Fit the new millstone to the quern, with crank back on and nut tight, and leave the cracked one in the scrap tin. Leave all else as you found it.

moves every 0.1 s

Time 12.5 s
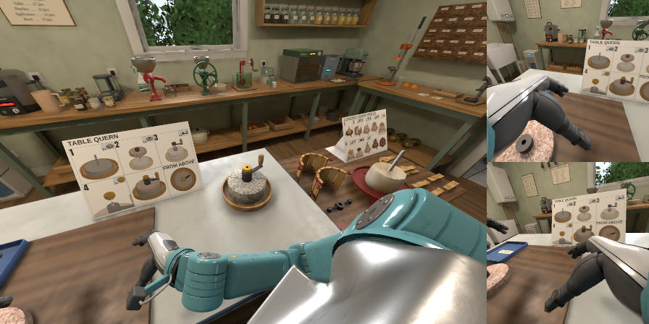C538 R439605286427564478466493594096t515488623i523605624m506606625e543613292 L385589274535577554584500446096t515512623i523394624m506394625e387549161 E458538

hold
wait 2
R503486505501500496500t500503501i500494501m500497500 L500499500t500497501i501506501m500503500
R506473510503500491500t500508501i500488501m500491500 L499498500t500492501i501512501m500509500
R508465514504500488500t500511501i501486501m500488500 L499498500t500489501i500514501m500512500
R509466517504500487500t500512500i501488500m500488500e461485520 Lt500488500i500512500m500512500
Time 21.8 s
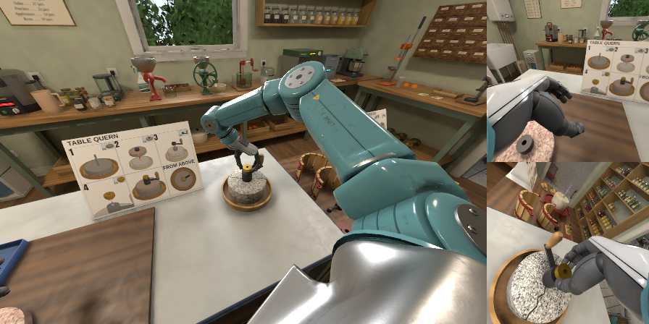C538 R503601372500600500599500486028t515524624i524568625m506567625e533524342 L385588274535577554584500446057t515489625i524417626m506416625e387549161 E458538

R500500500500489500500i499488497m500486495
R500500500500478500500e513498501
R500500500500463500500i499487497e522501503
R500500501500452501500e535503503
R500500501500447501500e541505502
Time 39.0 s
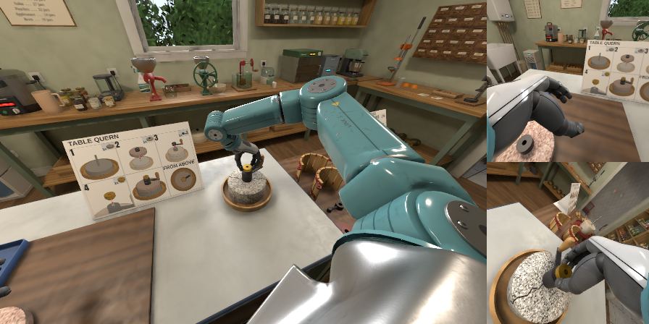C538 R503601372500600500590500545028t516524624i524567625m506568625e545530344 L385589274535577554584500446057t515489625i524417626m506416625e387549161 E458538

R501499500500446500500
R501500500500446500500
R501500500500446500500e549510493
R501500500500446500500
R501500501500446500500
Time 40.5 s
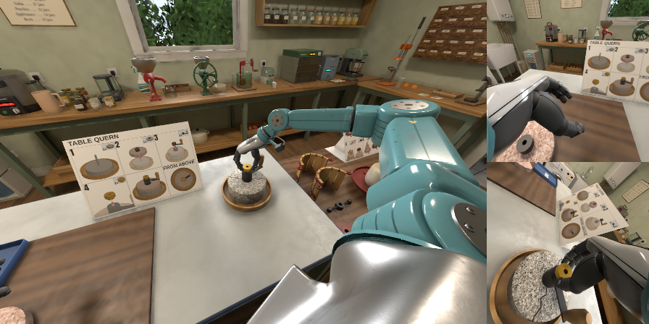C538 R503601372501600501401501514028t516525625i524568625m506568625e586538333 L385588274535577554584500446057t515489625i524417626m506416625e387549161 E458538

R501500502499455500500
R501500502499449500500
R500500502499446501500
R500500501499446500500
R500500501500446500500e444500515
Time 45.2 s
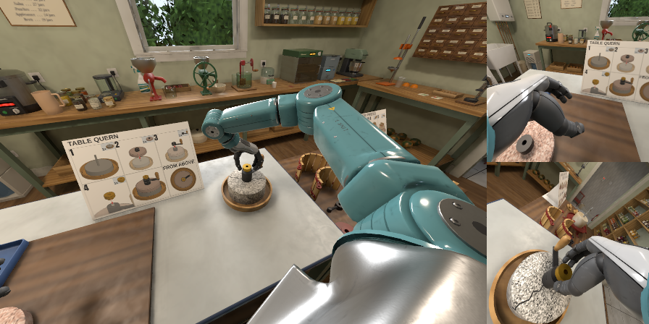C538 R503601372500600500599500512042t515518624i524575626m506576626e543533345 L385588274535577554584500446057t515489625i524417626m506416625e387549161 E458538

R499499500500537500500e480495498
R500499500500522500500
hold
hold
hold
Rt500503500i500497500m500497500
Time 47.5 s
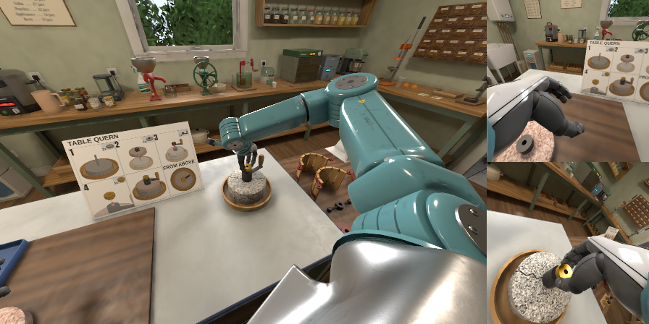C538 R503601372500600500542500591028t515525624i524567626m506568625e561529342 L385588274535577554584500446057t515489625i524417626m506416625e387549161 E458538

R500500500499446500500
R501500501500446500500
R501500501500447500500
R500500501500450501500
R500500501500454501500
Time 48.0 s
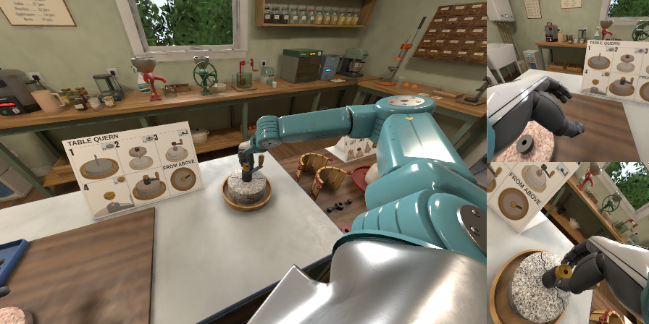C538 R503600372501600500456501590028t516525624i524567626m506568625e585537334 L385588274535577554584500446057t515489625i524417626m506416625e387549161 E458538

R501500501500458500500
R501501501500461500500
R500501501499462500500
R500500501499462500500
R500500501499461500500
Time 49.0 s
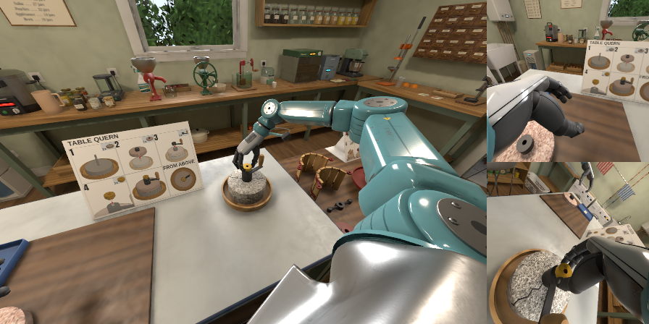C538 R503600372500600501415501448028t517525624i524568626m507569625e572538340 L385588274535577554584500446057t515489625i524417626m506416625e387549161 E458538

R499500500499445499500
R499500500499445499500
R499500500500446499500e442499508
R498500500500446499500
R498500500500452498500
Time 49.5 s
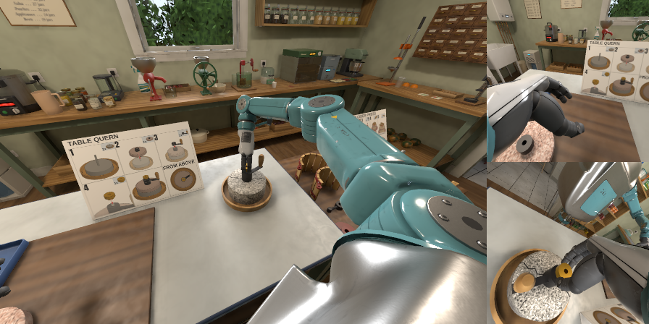C538 R503600372499600501497501400028t516526624i524568626m507569625e545540345 L385588274535577554584500446057t515489625i524417626m506416625e387549161 E458538

R499500500499462498500t499516496i498490497m500491498
R499500499500477499500
R499500499500490499500
hold
hold
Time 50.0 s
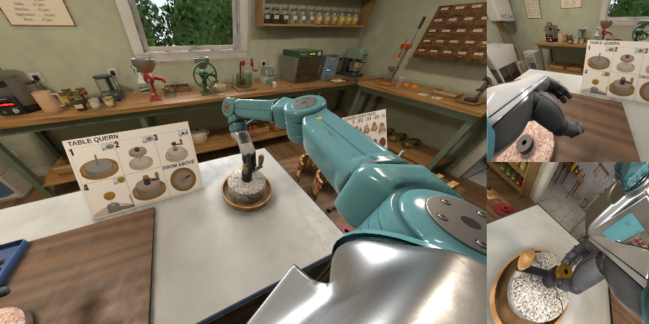C538 R503600372500600500534500406028t515525624i524568625m507569626e537540344 L385588274535577554584500446057t515489625i524417626m506416625e387549161 E458538

R499500500500501500500t500514497i499492498m500493498
R499500500500503500500t500506499i500497499m500497499e499497500
R499500500500512500500t500499500i500501500m500501500e503498501
R499500500500523500500t500499500
R499500500500537500500t500498500i499502500m500501500
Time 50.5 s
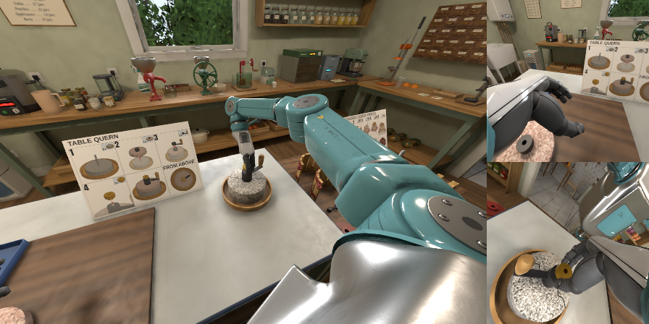C538 R503600372500600500517500401032t515524625i524570626m507571626e540540345 L385588274535577554584500446057t515489625i524417626m506416625e387549161 E458538

R500500500500547500500t500498500i499502500m500502500e538499500
R500500500500552500500t500496500i500504500m500504500
R501500500500554501500t500495500i500505500m500505500
R501499500500555501500t500497500i500503500m500503500e557495489
R501499500500554501500
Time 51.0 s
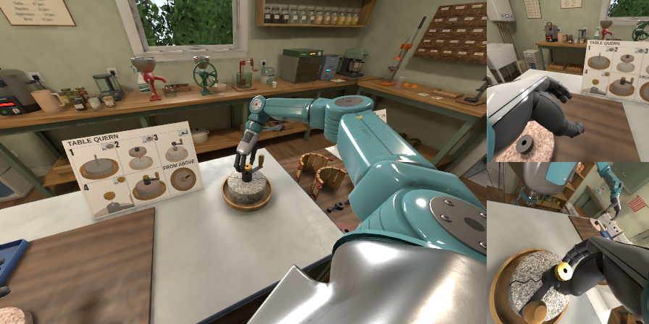C538 R503601372501600501431501428042t515519625i524575626m507576626e564539343 L385588274535577554584500446057t515489625i524417626m506416625e387549161 E458538

R500500499500554501500
R500501499500553501500
R500500499500548501500
R501500499500543501500
R500500499500540501500
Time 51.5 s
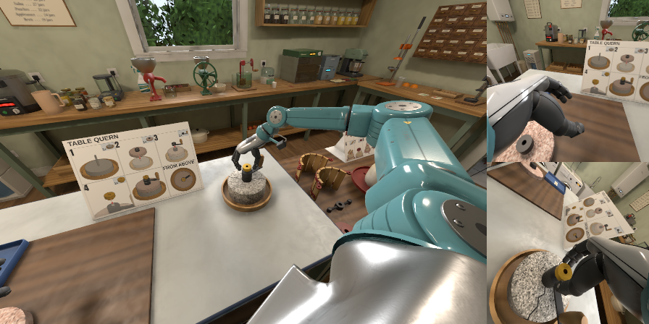C538 R503601372501600500401501510042t515519625i524575626m507576626e585539334 L385588274535577554584500446057t515489625i524417626m506416625e387549161 E458538

R499499500500539501500
R500500500500539500500
R500500500500540500500
R500500500500542500500
R499499501501544501500
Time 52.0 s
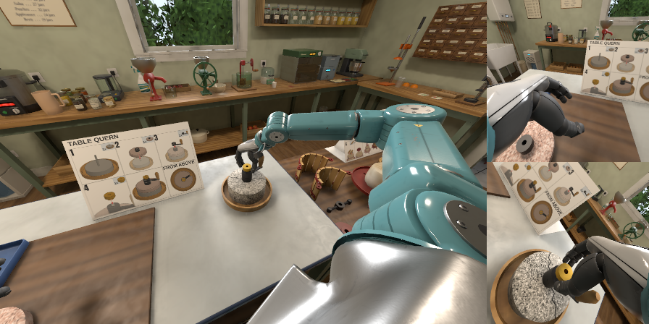C538 R503601372501600499433501574042t515519625i524575626m507576626e588539332 L385588274535577554584500446057t515489625i524417626m506416625e387549161 E458538

R499499501501548501500e476493515
R499500501500552500500
R500500501500554500500
R500500500500554499500e450491520
R500500500500554499500
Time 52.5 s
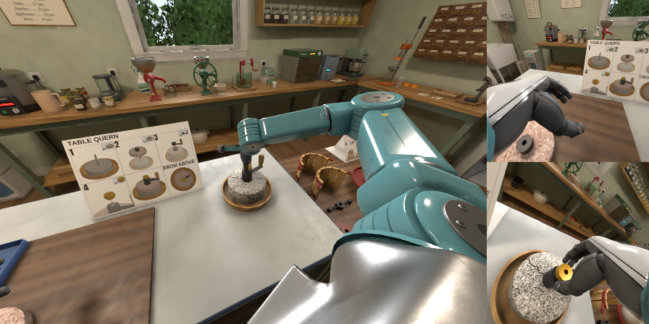C538 R503600372499600500519501598042t515519625i524575626m507576626e570535341 L385588274535577554584500446057t515489625i524417626m506416625e387549161 E458538

R500499500500555499500
R500500499500555499500e452501509
R500501499499554499500e457499505
R499501499499554499500e459494502
R499501499499553499500e461491500
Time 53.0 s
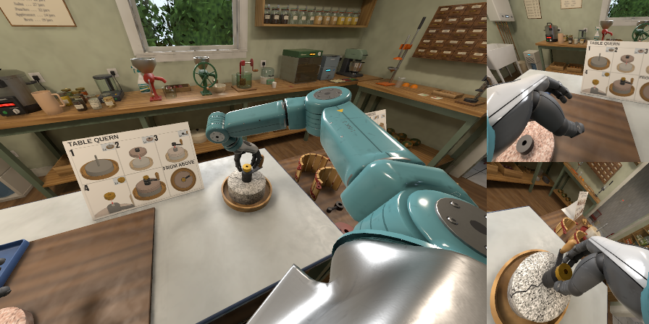C538 R503601372500600500593500537042t515519625i524575626m507576626e546535345 L385588274535577554584500446057t515489625i524417626m506416625e387549161 E458538

R499499500500545500500e472493499
R500498501501535500500e481494498
R501500500500520500500
hold
hold
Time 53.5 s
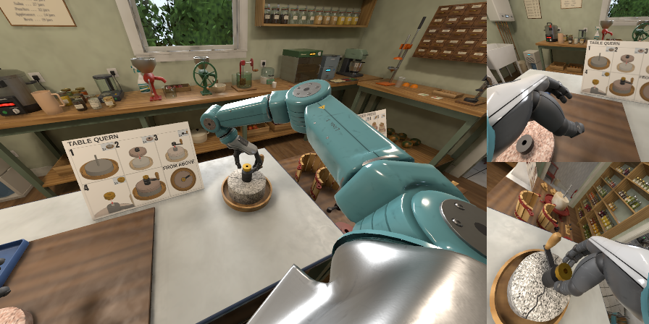C538 R503600372500600500599500485042t515519625i524575626m507576626e537532344 L385588274535577554584500446057t515489625i524417626m506416625e387549161 E458538

hold
Rt501504500i500496500m499496500
Rt501506500i500494500m499494500
Rt500506500i500494500m500494500
Rt500505500i500494500m500494500
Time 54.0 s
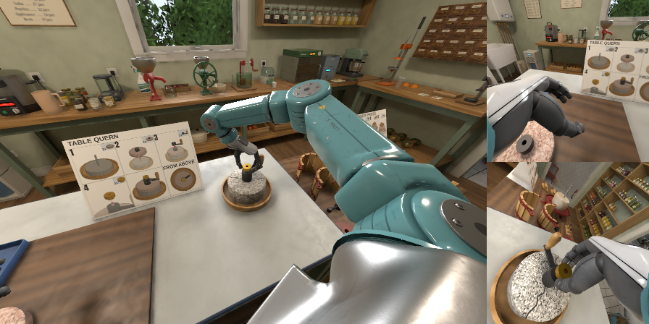C538 R503600372500600500599500486031t515524625i524570626m506570626e537532344 L385588274535577554584500446057t515489625i524417626m506416625e387549161 E458538

Rt500500499i500498499m500498499
Rt501507498i500496499m500496498
Rt501514497i499493498m500494497
Rt501518496i499491498m500492497
R499499500500498500500t501516496
R500499500500490500500t502516496i499490498m499491497
R500499500500478500500
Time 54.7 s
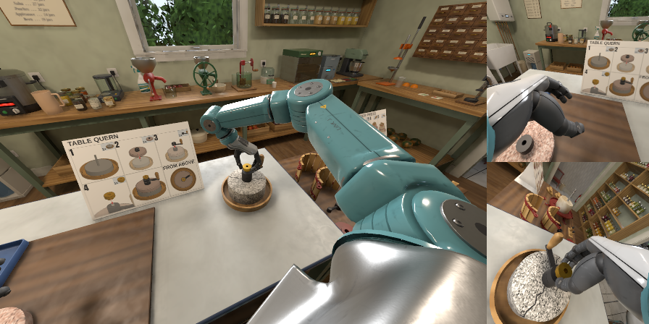C538 R503601372500600500600500496029t516525624i524569626m506569625e538532344 L385588274535577554584500446057t515489625i524417626m506416625e387549161 E458538

R500499501501463500500e515490500
R500500501501452500500
R500499501500447500500e529490498
R500499501500446500500
R499500500500447500500
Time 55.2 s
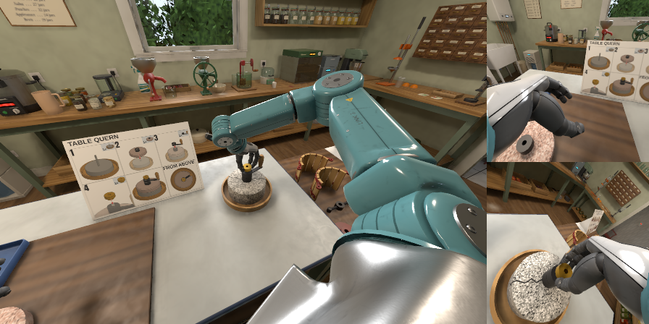C538 R503601372500600500565500576028t515525624i524569626m506568625e552527344 L385588274535577554584500446057t515489625i524417626m506416625e387549161 E458538

R499500500500447500500e550513494
R499500501500446500500
R500499501500446500500
R499499501500446500500
R499500501500447500500
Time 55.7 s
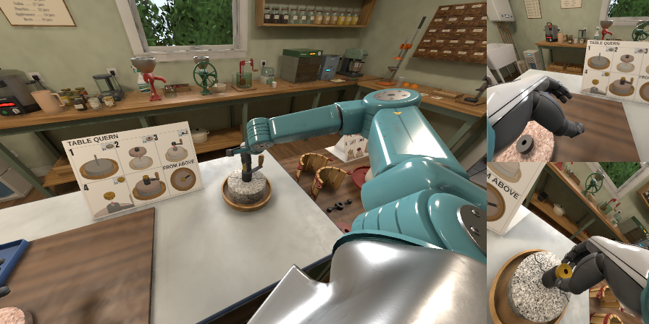C538 R503600372501600500473500596029t515524624i524568626m506568625e578534337 L385588274535577554584500446057t515489625i524417626m506416625e387549161 E458538

R499500500500450501500
R499500500499454501500
R499500500499457500500
R499500500500459500500t501517496i499492498m501493498
R499500500500461500500
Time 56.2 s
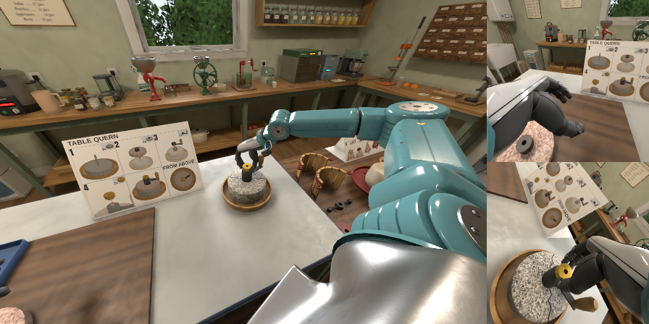C538 R503600372501600500412501547029t515524624i524568626m506568625e589538332 L385588274535577554584500446057t515489625i524417626m506416625e387549161 E458538

R499500500500461500500
R499500500500460500500
R499500500500459500500e481504511
R499500500500454500500
R499500499500448500500
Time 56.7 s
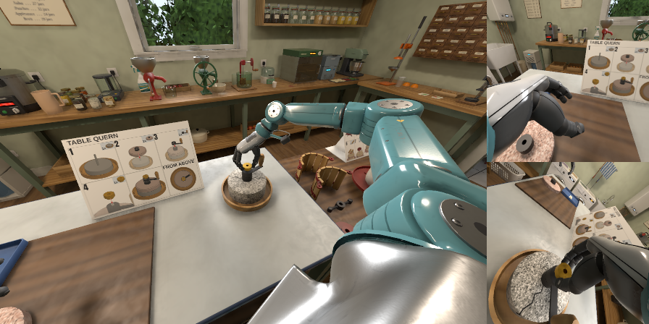C538 R503599372500600500402500481028t516524624i524568626m507568625e581538336 L385588274535577554584500446057t515489625i524417626m506416625e387549161 E458538

R499500499500445500500
R499500499499445500500
R499500499499445499500
R499500499500445499500e441500511
R499500499500445498500
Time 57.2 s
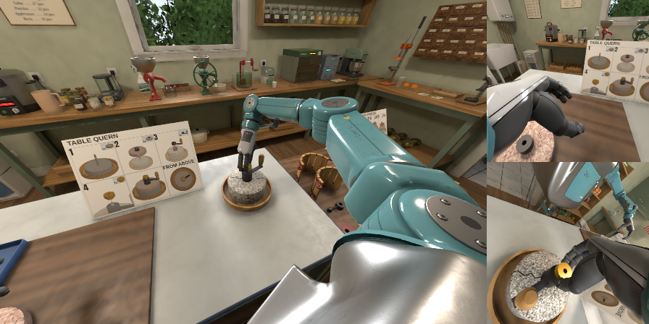C538 R503600372498600500471500404028t517525624i524569626m507568625e554541344 L385588274535577554584500446057t515489625i524417626m506416625e387549161 E458538

R500500499501446498500e450497502
R500500499500453498500
R500499500500464498500
R500500500500479498500
hold
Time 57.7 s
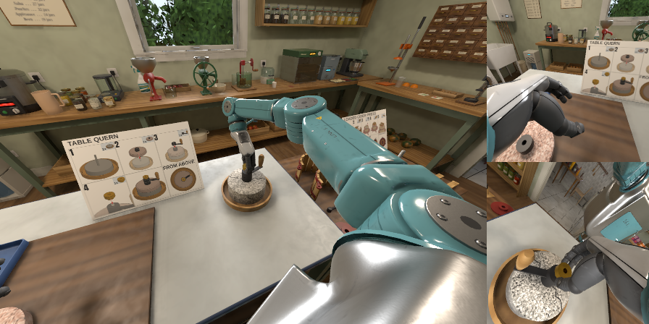C538 R503600372499600500533500406028t516525624i524569626m507568626e537540344 L385588274535577554584500446057t515489625i524417626m506416625e387549161 E458538

hold
Rt499514496i499492498m499494498
R500499500t499512497i499493498m499496498
R500497500
R500495500
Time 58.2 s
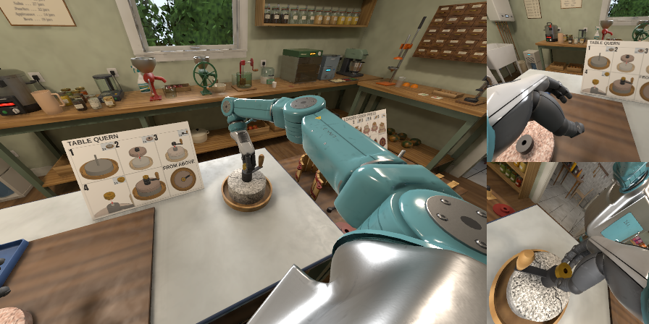C538 R503599372500600500534500406029t515525624i524569625m506569625e537540344 L385588274535577554584500446057t515489625i524417626m506416625e387549161 E458538

R500494499
R500495499
R500497500
hold
hold
hold
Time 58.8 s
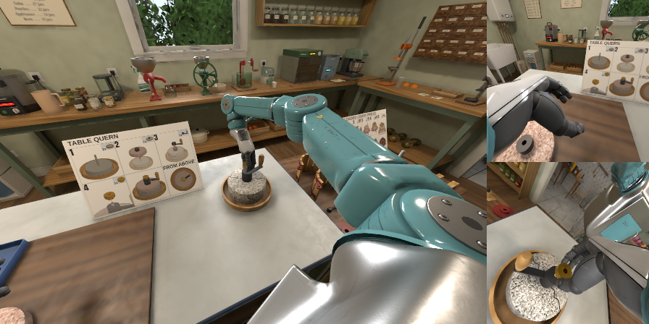C538 R503598372500600500534500406029t514525624i524569625m506569625e537539344 L385588274535577554584500446057t515489625i524417626m506416625e387549161 E458538

Rt503512497
hold
R500499499
hold
hold
hold
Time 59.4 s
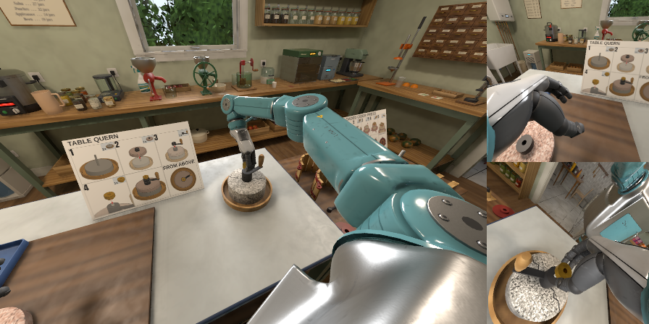C538 R503598372500600500534500406029t515525624i524569625m506569625e537539344 L385588274535577554584500446057t515489625i524417626m506416625e387549161 E458538

R501489500
R502479500
R502475500e503484499
R502478500500502500500t502513497i498491498m500495499e501482499
R500486501500510500500t502515497i498490498m500494499e503489499
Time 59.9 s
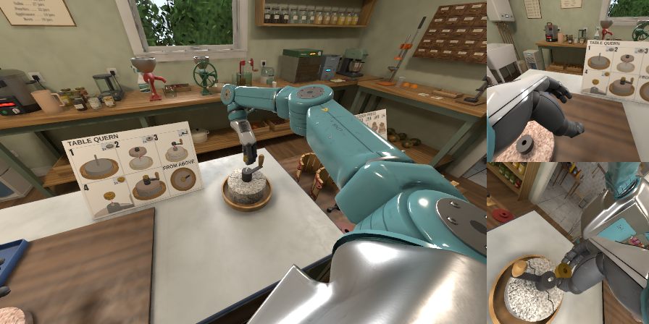C538 R503589372500600500533500405028t515525624i524569625m506568625e539533344 L385588274535577554584500446057t515489625i524417626m506416625e387549161 E458538

R500495500500522500500t502517495m500493498e511498501
R501500500500537500500e525501501
R501500500500548501500
R501500500500553501500t501516496i499489497
R500500500500554500500e553499493
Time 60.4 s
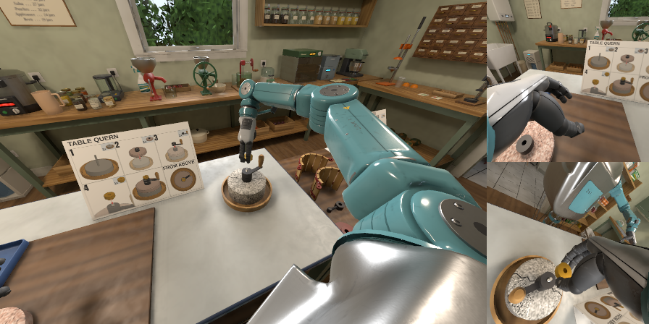C538 R503588372500600501475501403028t516526624i524569626m506568625e554534344 L385588274535577554584500446057t515489625i524417626m506416625e387549161 E458538

R500499500500554500500
R500499500500554501500
R500499500500554502500
R500499499500554501500e546505479
R500499499500550501500
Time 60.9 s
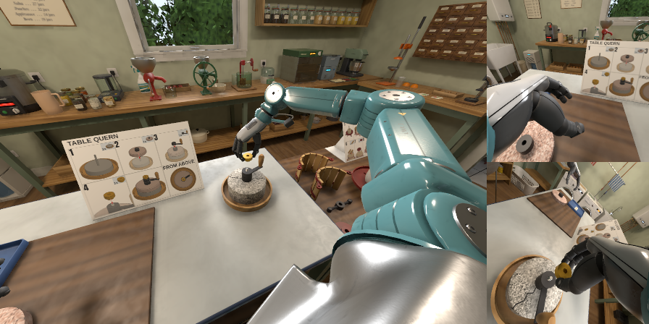C538 R504588372501600500405501468028t515525624i524569625m506568625e580534336 L385588274535577554584500446057t515489625i524417626m506416625e387549161 E458538

R499499500501547501500
R500500500501542501500
R499499500500537501500
R507499498500529501500
R520499496500520501500
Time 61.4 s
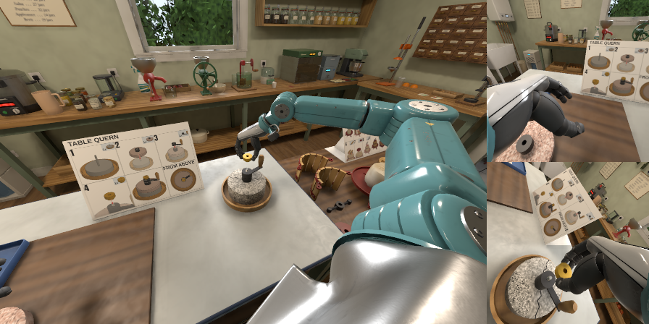C538 R505588372501600500412501547028t515525624i524569625m506568625e591538330 L385589274535577554584500446057t515489625i524417626m506416625e387549161 E458538

R533500495500515501500
R541500493500515500500e528521472
R545500492500517500500e528527468
R546500492500518500500e526528466
R545502492500518500500e522524466
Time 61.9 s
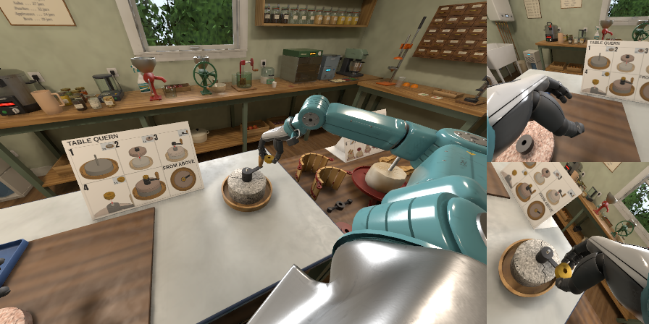C538 R526587368499600501430499572028t515525624i524569625m506568625e606549315 L385588274535577554584500446057t515489625i524417626m506416625e387549161 E458538

R544506492499519499500e518522467
R538515494499519499500
R530526495500518500500
R524537496500518499500
R520543497500518499500e505509484
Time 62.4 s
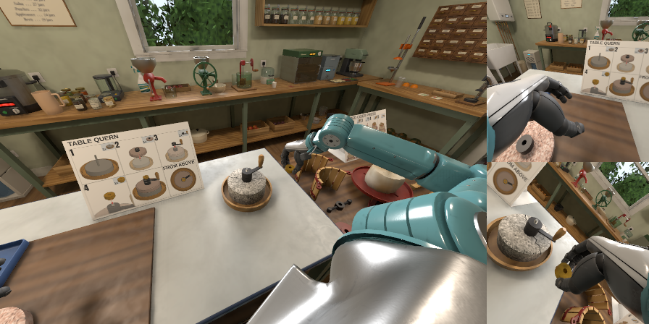C538 R544599366500600500459500591028t515525624i524569625m506568625e613558300 L385589274535577554584500446057t515489625i524417626m506416625e387549161 E458538

R515547498500516500500t503517495i498490497m500494498e502510489
R510548499500513500500e501502497
R505544499500509500500e499489508
R501539499500506500500e497485515
R500533500500504500500e496485517
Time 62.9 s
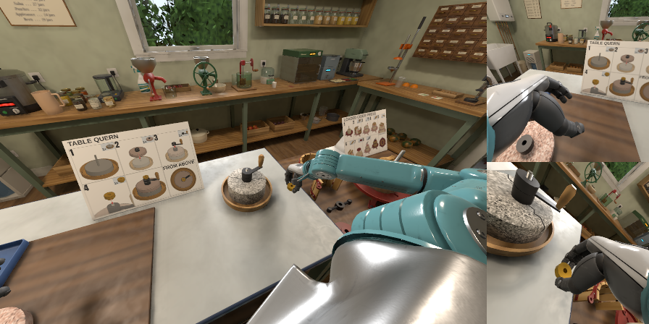C538 R549622365500600500479500598028t516526624i524569625m506568625e613556300 L385588274535577554584500446057t515489625i524417626m506416625e387549161 E458538

R500527500500503500500e494489517
R500521500500502500500e494491515
R500515500500502500500e495495511
R500508500e497497506
R500503500t501516496e499497503
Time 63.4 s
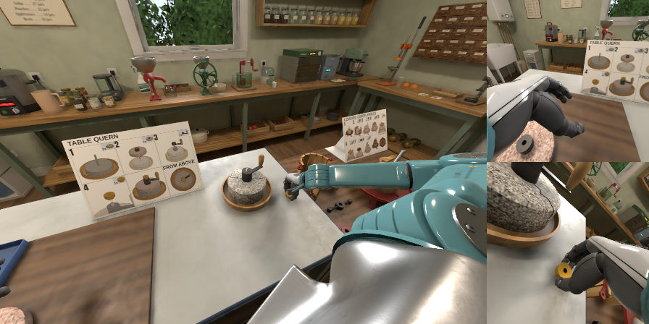C538 R549632365500600500483500599028t516526624i524569625m506568625e610552307 L385588274535577554584500446057t515489625i524417626m506416625e387549161 E458538

hold
hold
Rm500495499
Rt500508498i499495499m500498499
R500501500t501500500i500501500m500500499e500496502
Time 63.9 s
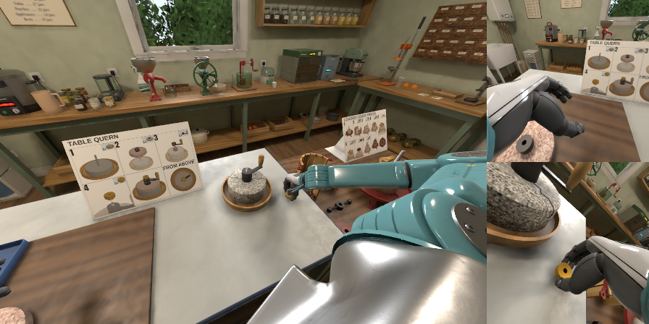C538 R549633365500600500483500599028t516525624i523569625m506568625e610552308 L385588274535577554584500446057t515489625i524417626m506416625e387549161 E458538

Rt500499500m500501500e499494504
R500500500t500499500i500502500m500502500
Rt500498500i500502500m500502500
R500497500t500497500i500503500m500503500e500494502
R500486499t500491500i500508500m500509500e502491499
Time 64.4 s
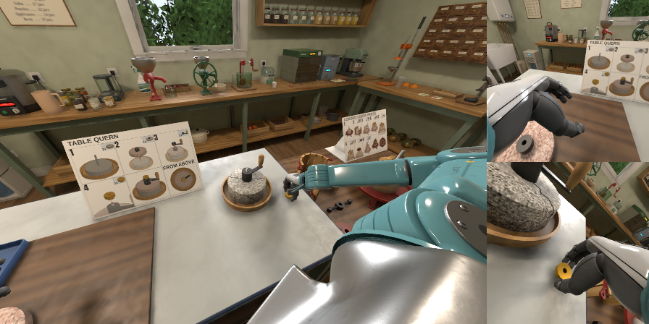C538 R549632365500600500483500599035t516522624i524573625m506571625e610549309 L385588274535577554584500446057t515489625i524417626m506416625e387549161 E458538

R500472499t499490500i500508500m500510500e506490492
R500460500i500506500
R499453501500502500500
R495451501500506500500t500499500
R490452501500510500500
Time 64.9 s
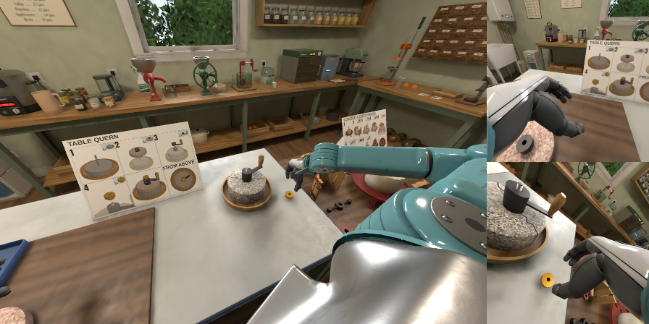C538 R548612365500600500487499599053t515512624i524581625m506581625e613546304 L385588274535577554584500446057t515489625i524417626m506416625e387549161 E458538

R487458502500514500500
R484463502500517500500
R483467502499518500500
R481468503499518499500
R478474504500518499500
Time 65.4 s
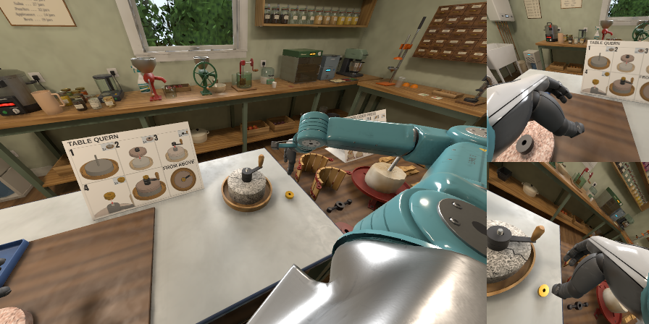C538 R540592366500600500516500599054t515512624i524581625m506581625e605543316 L385588274535577554584500446057t515489625i524417626m506416625e387549161 E458538

R474481504500518500500
R469490504500518500500
R464496505500518500500
R462499505500518499500e450486535
R463500505500518499500e450486529
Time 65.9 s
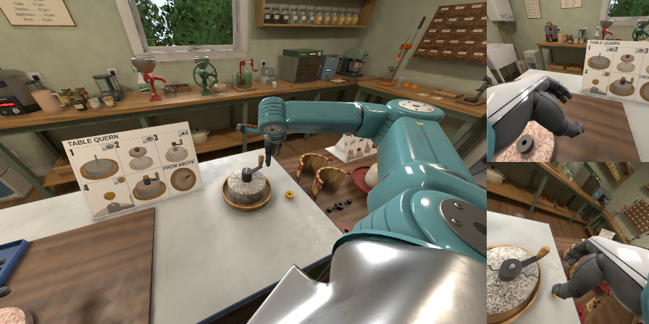C538 R523586368500600500548500588054t515512624i524581625m506581625e583537335 L385589274535577554584500446057t515489625i524417626m506416625e387549161 E458538

R465499505500518500500e450487523
R467500505500517500500
R470502504500514500500
R475505503500512500500e465491508
R480506503501510501500e471489505
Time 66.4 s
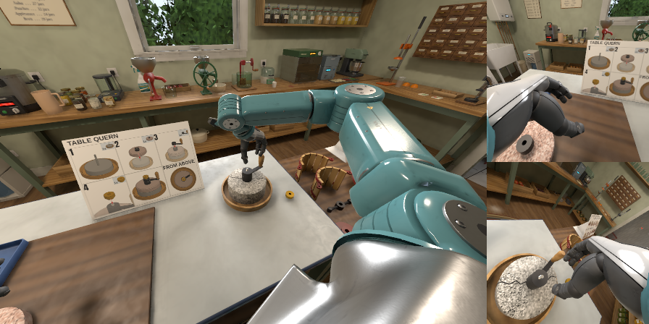C538 R507587370500600499571500570054t515512624i524581625m506581625e560532343 L385588274535577554584500446057t515489625i524417626m506416625e387549161 E458538

R485507502501508501500e477490503
R492510501500505500500e486495502
R497508501500503500500e494497500
R501507500
R501505500
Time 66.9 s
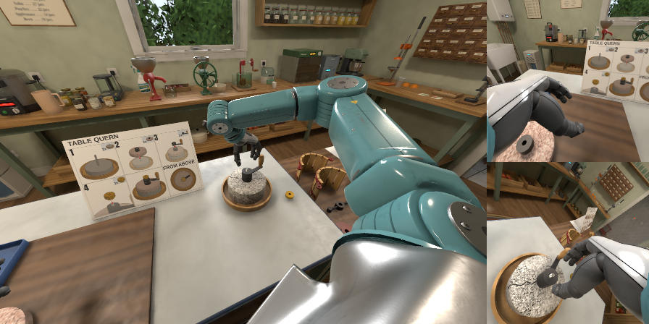C538 R502591371500600500577500563054t515512624i524581625m506581625e553529344 L385588274535577554584500446057t515489625i524417626m506416625e387549161 E458538

R500503500500500500500
hold
R500500500
hold
hold
R501512502
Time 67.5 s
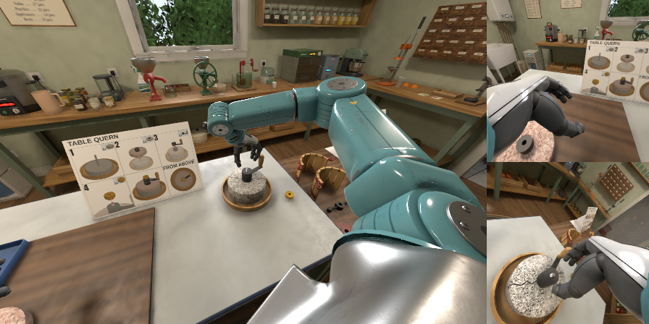C538 R503592371500600500577500563054t515512624i524581625m506581625e553530344 L385588274535577554584500446057t515489625i524417626m506416625e387549161 E458538

R502524504
R502528504
R501525502
R500520501
R500515500
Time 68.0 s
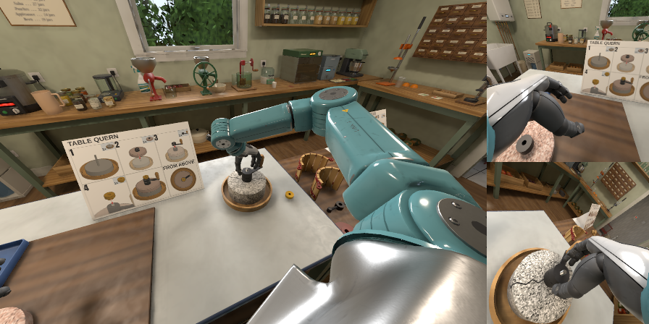C538 R503604372500600500577500563054t515512624i524581625m506581625e552535344 L385588274535577554584500446057t515489625i524417626m506416625e387549161 E458538

R500508500
hold
hold
Rt500503500i500497500m500498500
Rt500506500i500495500m500495500
Ri500495500
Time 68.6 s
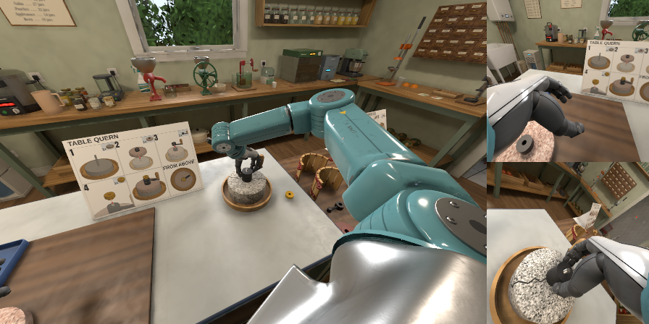C538 R503606372500600500577500564046t515516624i524577625m506578625e551536345 L385588274535577554584500446057t515489625i524417626m506416625e387549161 E458538

Rt500504500i500495500m500495500
Rt500504500i500495500m500495500
Ri500495500m500495500
Rt500504500i500495500m500495500
Rt500501500i500499500m501500500
R500500500t501512498i499494499m500495499
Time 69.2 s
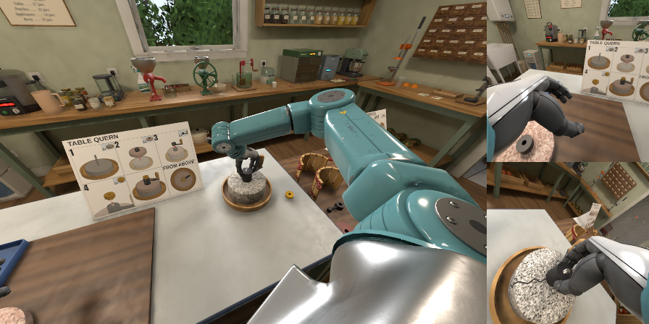C538 R503606372500600500577500563035t516521624i524571626m506572625e552536345 L385588274535577554584500446057t515489625i524417626m506416625e387549161 E458538

Rt502524494i499489497m500490496
Rt503532490i498484496m499485495
Rm499486495
Rt502532489i498483495m499484494
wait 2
R501491500
R500482500e503490499
R499473499e501487499
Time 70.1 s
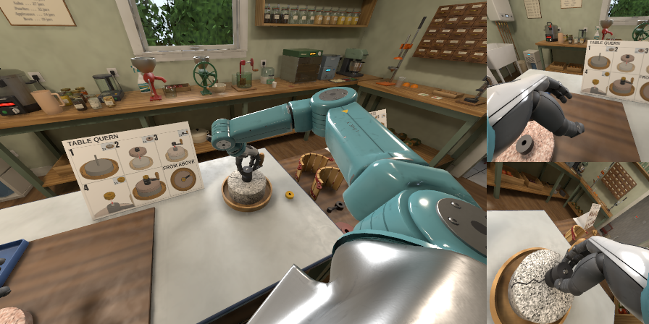C538 R503603372500600500577500563033t515522624i524570625m506571625e552535344 L385588274535577554584500446057t515489625i524417626m506416625e387549161 E458538

R496470495500498500500e502485498
R487476487500495500500
R478485478500492500500
R470495469500489499500
R464497465500487499500e471490500
